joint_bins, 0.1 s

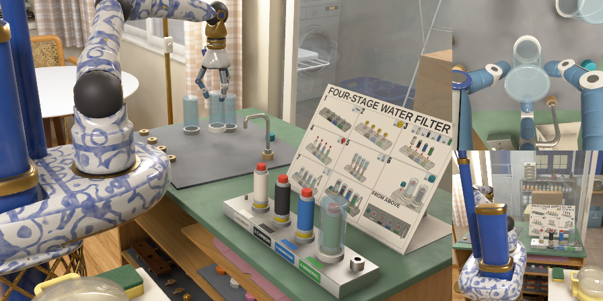R joints -65 61 -70 79 58 79 33, 539 262 172, 0 1 -100, 79 -62 0, 48, tips 0 -32 146, 27 16 147, -29 16 146. Torso joints 535. Base. Camera -338 -1121 659, 51 77 -38, 83 -55 -1

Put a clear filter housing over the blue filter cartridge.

128 121 124 126 122 135 118 59 128 128 128 128 128 128 128 128 128 127 128 128 128
